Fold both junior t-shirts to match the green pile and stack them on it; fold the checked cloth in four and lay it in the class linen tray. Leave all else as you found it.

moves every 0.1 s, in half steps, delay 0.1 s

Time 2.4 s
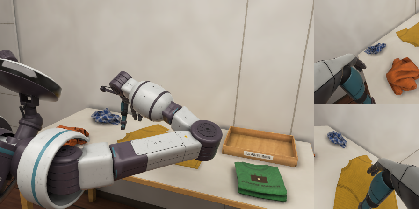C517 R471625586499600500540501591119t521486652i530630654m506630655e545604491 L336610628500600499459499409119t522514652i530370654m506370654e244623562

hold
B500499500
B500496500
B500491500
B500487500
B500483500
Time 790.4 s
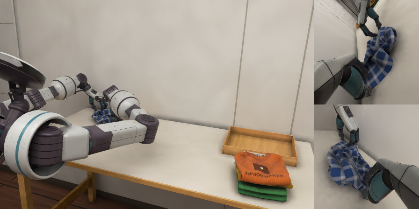C517 R438665693500600501524499597020t521538653i530579655m506578655e490625567 L398665751508596528403500525029t521466654i530417655m506417654e327617645

Rt500505500i500495500m500495500 L504508500t500495500i500506500m500505500
Rt500505500i500495500m500495500 L503508501t500495500i500506500m500505500
R501508502t500505500i500494500m500495500 L503508501t500495500i500507500m500505500
Rt500505500i500494500m500495500 L504510500t500495500i500507499m500505500
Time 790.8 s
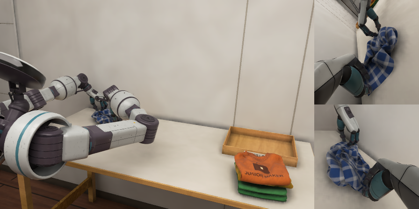C517 R439665694500600501524499597009t522543654i530574655m506572655e490625567 L399665750508596528403500525017t522460654i530423655m506423654e328617645

R501508502t500505500i500493500m500495500 L505510502t500495500i500508499m500505500
R501508502t500506500i500493500m500494500 L503510503t500495500i500508499m500505500
R501508502t500506500i500492499m500494500 L503508501t500495500m500505500
R501508502t500507499i500492498m500494499 Lt499495500i500506500m500505500
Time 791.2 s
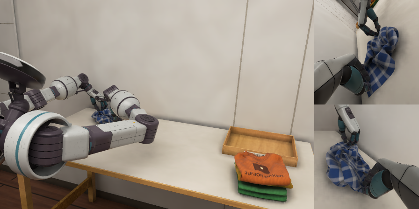C517 R439665694500600502524499597000t522548654i530568656m506566655e490625568 L400665750508596528403500525004t522454654i530430655m506429655e329617644

Rt500506498i500493498m500498499 Lt499495500m500505500
Rt501514495i500489496m500496498 L497510503t500495498i500505498m500502499
Rt502521492i499485494m501495497 Lt501490497i500508497m500504499
Rt503522492i499484493m501494497 L499510503t501488496i500509496m500504498
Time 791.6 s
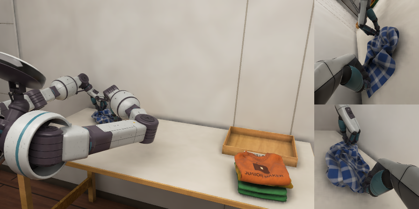C517 R439665694500600501524499597000t521552653i530564655m506562654e490625568 L401665750507596528403500525000t521449654i530433656m506435654e329617644

Lt502481493i499515495m500506498
Lt503480492i499516494m500505497
R500508500
Lt503481493m501504498
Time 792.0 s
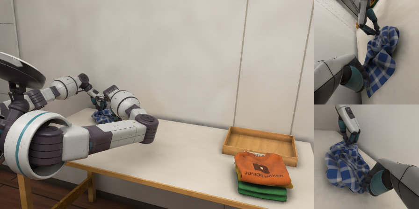C517 R439665694500600501525499597000t521554653i532563655m506560653e490625568 L401665750507596528403500525000t520447653i530435655m506438653e329617644

hold
R499508503
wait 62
R502502499 L497502503
R503494497 L497496503
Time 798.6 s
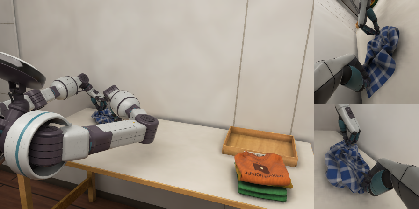C517 R439665694500600501524499597000t521554653i532563655m506560653e489625568 L401665750507596528403500525000t520446653i530435655m506438653e329617644

R505488496 L496488501
R507482495 L498480501
R506478493 L498478501
R506478493 L500480500t502493498i500506498m499500500
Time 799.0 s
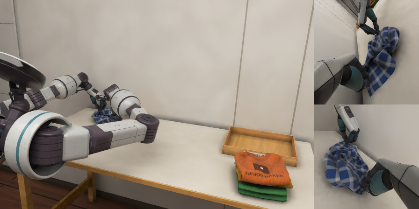C517 R440663693500600501524499597000t521554653i532563655m506560653e490624567 L400663751507596528403500525000t520446653i530435655m506438653e328616645

R507484495 L498484501t501497498i500504498m500499500
R506486498 L498486501t500500499i500501499m500498501
R504492499 Lt500501499i500501499
Rt500498500i497501499m500504501 L500498500t500498499i500502499m500500501
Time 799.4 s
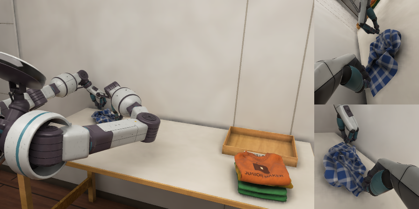C517 R441659692500600501524499597000t521554653i532563655m506560653e491623566 L400659751507596528403500525000t521448653i530435655m506436654e329614645

hold
hold
R500500500t501506498i499494498m499500500 Lm500500499
Rt501504499i500495499
